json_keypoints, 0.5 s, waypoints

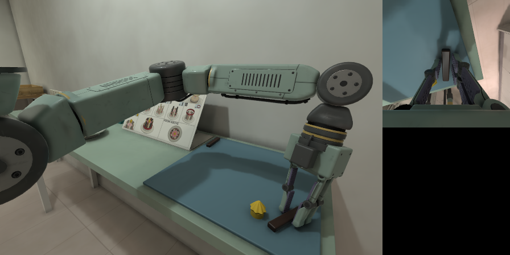R 471 -422 30, -15 13 -98, -66 -75 0, 25. Base. Camera 129 -324 295, 89 33 -32, 35 -94 2
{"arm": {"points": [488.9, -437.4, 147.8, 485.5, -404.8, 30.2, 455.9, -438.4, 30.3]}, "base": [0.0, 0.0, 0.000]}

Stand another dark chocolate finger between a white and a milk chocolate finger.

{"arm": {"points": [490.0, -436.9, 147.4, 482.9, -408.2, 29.9, 460.6, -433.5, 29.9]}}
